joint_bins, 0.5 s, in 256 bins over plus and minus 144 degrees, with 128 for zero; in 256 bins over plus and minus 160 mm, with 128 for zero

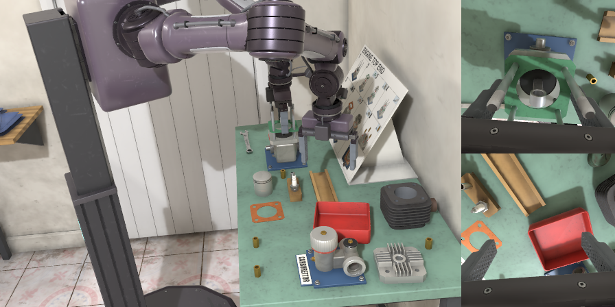R joints 107 64 -126 109 -68 0 95, 426 -322 149, 0 0 -100, 61 -79 0, 110. L joints 96 4 -118 82 -63 9 145, 473 -13 123, 0 0 -100, -40 -91 0, 86. Torso joints 811. Base. Camera -161 -1216 755, 31 83 -47, 91 -41 -11

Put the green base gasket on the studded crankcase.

128 128 128 128 128 128 128 255 126 127 127 126 129 127 127 197 128 128 128 128
